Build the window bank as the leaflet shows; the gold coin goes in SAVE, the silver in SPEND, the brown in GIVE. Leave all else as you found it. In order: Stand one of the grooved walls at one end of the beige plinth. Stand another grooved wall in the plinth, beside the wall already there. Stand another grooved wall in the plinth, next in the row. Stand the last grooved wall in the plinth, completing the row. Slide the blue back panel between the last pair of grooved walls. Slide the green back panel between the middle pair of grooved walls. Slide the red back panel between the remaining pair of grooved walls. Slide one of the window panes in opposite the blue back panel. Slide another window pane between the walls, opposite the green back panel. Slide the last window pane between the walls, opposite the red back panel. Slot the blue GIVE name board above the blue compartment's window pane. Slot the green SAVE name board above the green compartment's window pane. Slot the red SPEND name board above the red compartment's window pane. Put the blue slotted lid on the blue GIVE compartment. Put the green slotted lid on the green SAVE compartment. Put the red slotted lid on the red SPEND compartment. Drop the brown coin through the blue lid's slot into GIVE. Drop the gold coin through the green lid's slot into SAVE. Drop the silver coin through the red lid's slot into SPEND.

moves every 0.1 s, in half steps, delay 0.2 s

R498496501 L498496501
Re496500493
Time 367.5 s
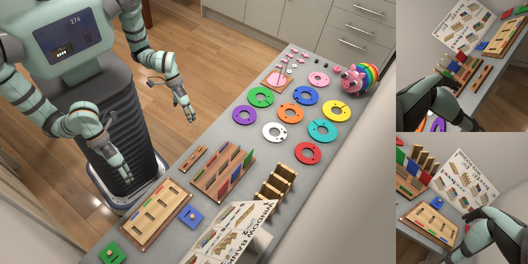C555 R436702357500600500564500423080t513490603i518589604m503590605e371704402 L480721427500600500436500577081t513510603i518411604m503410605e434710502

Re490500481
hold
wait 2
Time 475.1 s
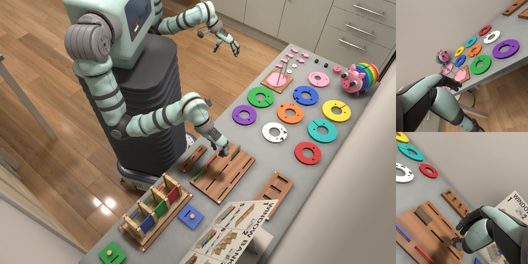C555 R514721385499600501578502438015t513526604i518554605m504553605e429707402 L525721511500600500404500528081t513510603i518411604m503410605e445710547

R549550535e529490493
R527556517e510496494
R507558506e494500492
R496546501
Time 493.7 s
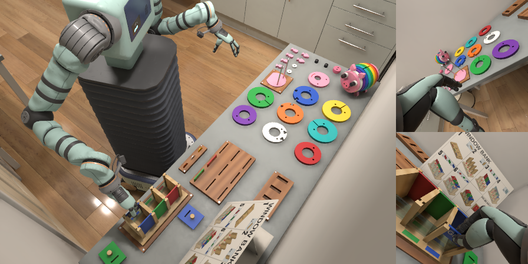C555 R442729334503600494569494428000t513532604i517543606m504545606e366685397 L525721511500600500404500528081t513510603i518411604m503410605e445710547

R501496502t502508498i500498499m500498499
R502494500t501503499i500499500m500499500
Rt500499500i500501500m500501500
Rt500499500i500502501
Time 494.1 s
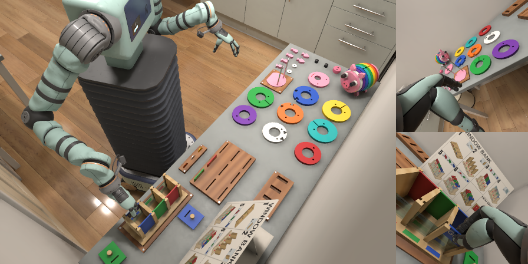C555 R442729334503600494569494428000t513531604i517543606m504545606e366686397 L525721511500600500404500528081t513510603i518411604m503410605e445710547

Rt500499500m500502500
Rt500498500i500503501m500503500
Rt500495500i500508500m500506500
Rt500493499i500514500m500507499
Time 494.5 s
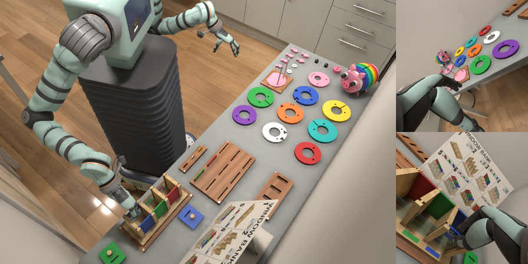C555 R442729334503600494569494428003t512529605i517544606m503546606e366685397 L525721511500600500404500528081t513510603i518411604m503410605e445710547

Rt500496500i500511500
Rt500499500i500504499
R500494502t501501500m500501500
R500478502
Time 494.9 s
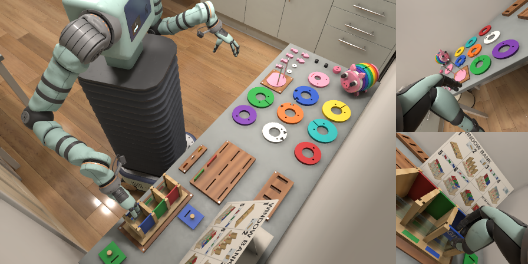C555 R442729334503600494569494428017t512524604i517555606m503553605e366685397 L525721511500600500404500528081t513510603i518411604m503410605e445710547

R503460503
R510452509
R522448518502498500500
R547456534504494501500
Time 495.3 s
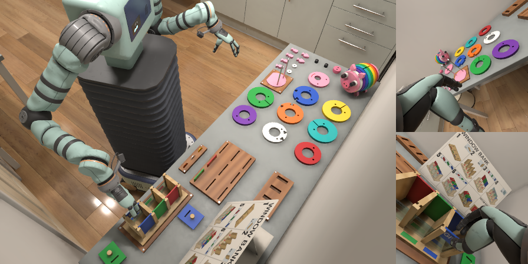C555 R442725334503600494569494428017t513525604i517554605m503554605e365684396 L525721511500600500404500528081t513510603i518411604m503410605e445710547

R570470550503492503500
R580490559503492503500e548530479
R581506563503492503500
R581514563504494501500
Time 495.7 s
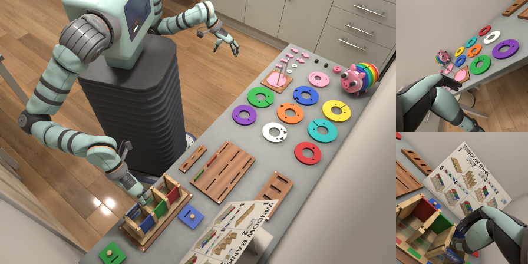C555 R452716341502600496571496430017t513525604i517554605m503554605e368683390 L525721511500600500404500528081t513510603i518411604m503410605e445710547

R581518563502494500500
R581520563502494500500
R579522563502496500500
R577528562502498500500
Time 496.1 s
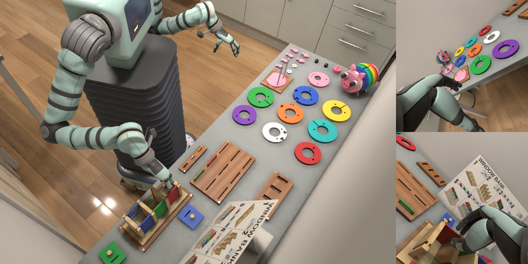C555 R470719355501600498575498434017t513525604i517554605m503554605e382692388 L525721511500600500404500528081t513510603i518411604m503410605e445710547

R574536557502498500500
R564552551502496500500
R552566542
R531570526
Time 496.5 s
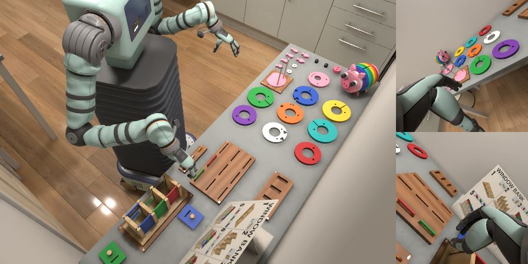C555 R487727368500600499576500435017t513525604i517554605m503554605e398701391 L525721511500600500404500528081t513510603i518411604m503410605e445710547

R510566511
R500552502
R498532500
R498514500
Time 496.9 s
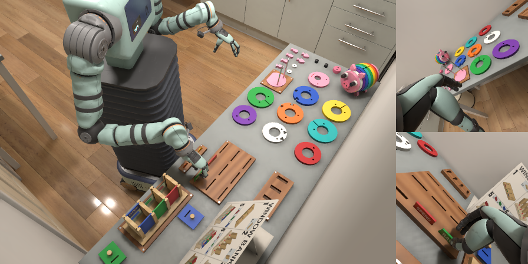C555 R495742374499600500577500436017t513525604i517554605m503554605e403704395 L525721511500600500404500528081t513510603i518411604m503410605e445710547

hold
hold
R500496502
hold
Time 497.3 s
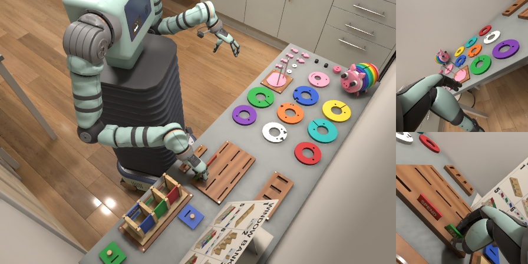C555 R495747374500600500577500436017t513525604i517554605m503554605e403704396 L525721511500600500404500528081t513510603i518411604m503410605e445710547

hold
R498496500
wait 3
R498498501t500504500i500495500m500496500
R498500500
R498500500t500504500i500495500m500495500
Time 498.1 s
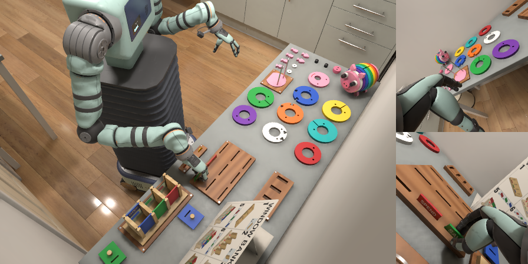C555 R495747374500600500577500436017t513525604i517554605m503554605e403704396 L525721511500600500404500528081t513510603i518411604m503410605e445710547

Rt500504500i500495500m500495500
Ri500495500m500495500
Rt500504500i500495500m500495500
Rt500504500i500495500m500495500
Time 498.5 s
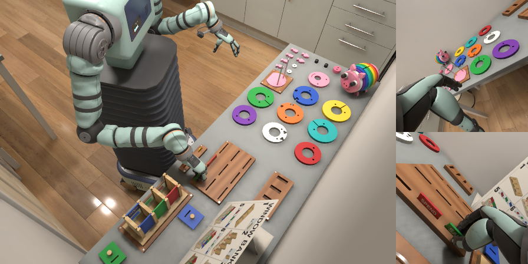C555 R495747374500600500577500436007t513529604i517548605m503549605e403704396 L525721511500600500404500528081t513510603i518411604m503410605e445710547

Ri500499500m500500499
Rt500503499i500496498m500499499
Rt500507497i500493497m500498498
Rt501509497i500493497m500496499
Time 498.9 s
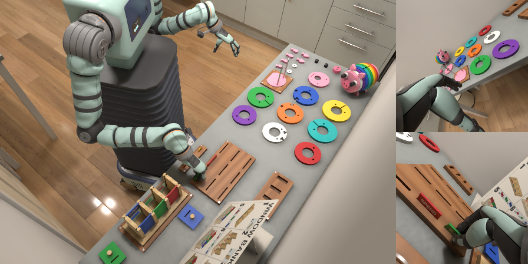C555 R495747374500600500577500436001t513531605i518545606m503545606e403704396 L525721511500600500404500528081t513510603i518411604m503410605e445710547

R500494502t501509497i499494497
R497476503i499495497m500498499
R496454501
R487432495e493494486
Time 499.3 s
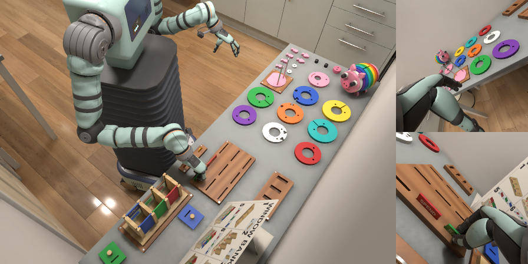C555 R495747374500600500577500436000t513531604i518543606m503544605e403704396 L525721511500600500404500528081t513510603i518411604m503410605e445710547

R476414488
R458412479
R442418469
R430428464499500498500
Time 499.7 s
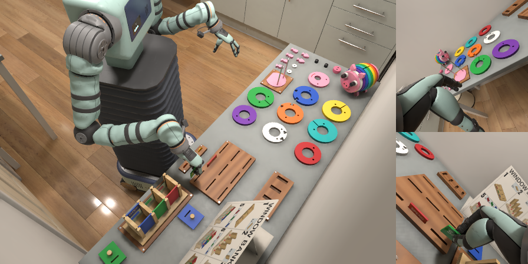C555 R491731372500600500577500436000t513531604i517542605m503545605e401703394 L525721511500600500404500528081t513510603i518411604m503410605e445710547

R423436461
R419450453
R418468449498500500500
R419490445
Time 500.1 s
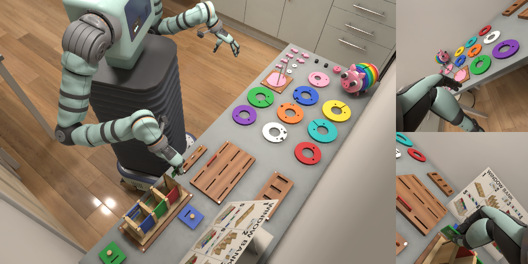C555 R475716363502600499577498436000t513531604i517542605m503545605e389697390 L525721511500600500404500528081t513510603i518411604m503410605e445710547

R424508442499500498500
R434518449
R450518461498500500500
R469516476
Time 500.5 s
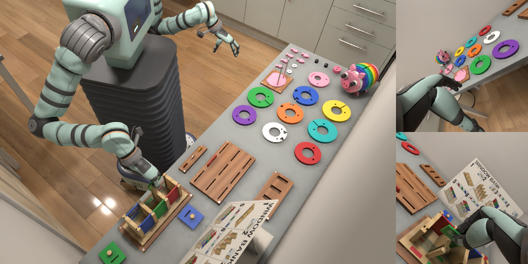C555 R458715351503600499577497437000t513531604i517542605m503545605e372687391 L525721511500600500404500528081t513510603i518411604m503410605e445710547

R486512488
R495504497
R500498500
hold
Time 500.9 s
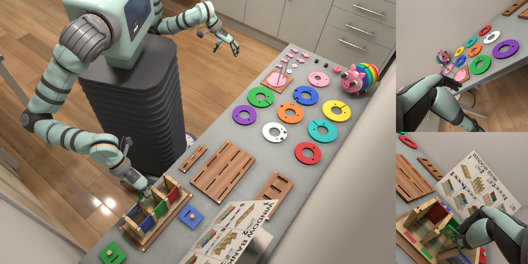C555 R451719346503600498578496437000t513531604i517542605m503545605e367684393 L525721511500600500404500528081t513510603i518411604m503410605e445710547

R501498502498500500500
hold
hold
hold
hold
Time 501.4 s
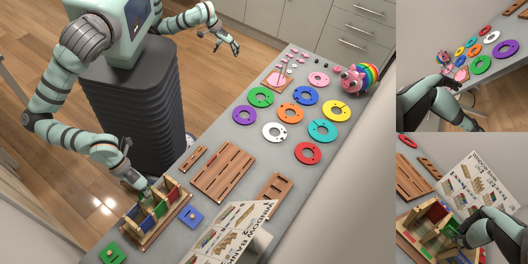C555 R451719346503600497578496437000t513531604i517542605m503545605e367685394 L525721511500600500404500528081t513510603i518411604m503410605e445710547

hold
R502496500
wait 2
R501498502
hold
R502498500502504500500
R502498500503512503500
R502500500503514505500t502510497i500496498m500499500
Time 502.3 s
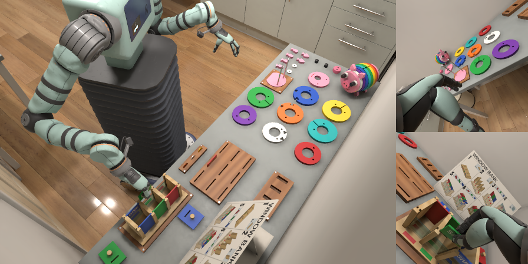C555 R452719346503600497578496437000t513531604i517542605m503545605e367685394 L525721511500600500404500528081t513510603i518411604m503410605e445710547

R500500498503512505500
R502500500503510503500
R501502502
R500502502
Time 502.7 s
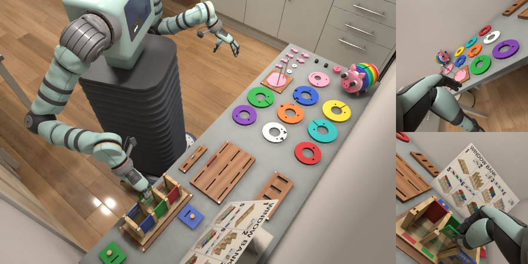C555 R452720345501600500572499430000t513531605i518542605m503545605e369686393 L525721511500600500404500528081t513510603i518411604m503410605e445710547

R500502502
R500504502
R500504500
R502502500
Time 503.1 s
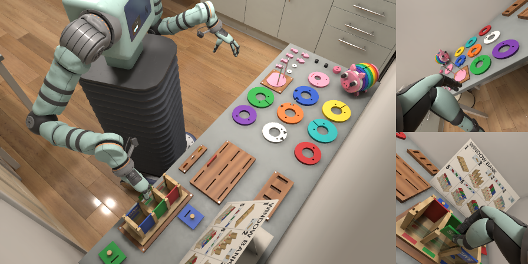C555 R452721346500600501570500429000t513531605i518542605m503546605e370687393 L525721511500600500404500528081t513510603i518411604m503410605e445710547

Rt503510496m501497499
hold
hold
R500490502
